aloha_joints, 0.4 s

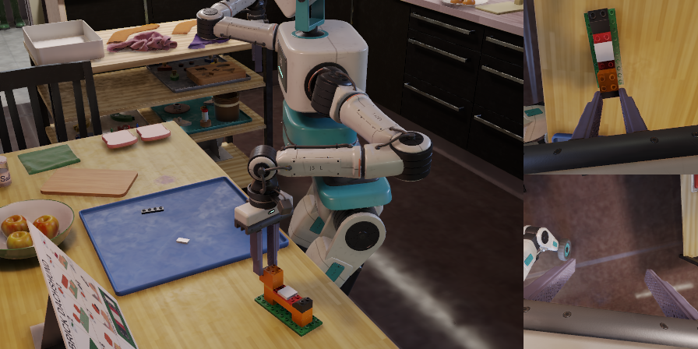R joints 96 18 77 108 -99 -98 -128, 170 -603 977, 0 0 -100, 0 -100 0, 128. L joints 103 114 -109 124 82 -88 -45, 242 496 846, 0 0 -100, 83 56 0, 31. Torso joints 328. Base. Camera 336 1656 1682, -7 -88 -46, -100 9 -2
[1.804, 1.996, -1.902, 2.163, 1.424, -1.528, -0.785, 0.24, 1.682, 0.318, 1.347, 1.888, -1.732, -1.716, -2.229, 1.00, 0.328, 0.000, 0.000, 0.000]

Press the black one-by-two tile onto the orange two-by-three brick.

[1.799, 1.995, -1.905, 2.163, 1.421, -1.520, -0.783, 0.36, 1.683, 0.318, 1.346, 1.887, -1.733, -1.717, -2.229, 1.00, 0.328, 0.000, 0.000, 0.000]
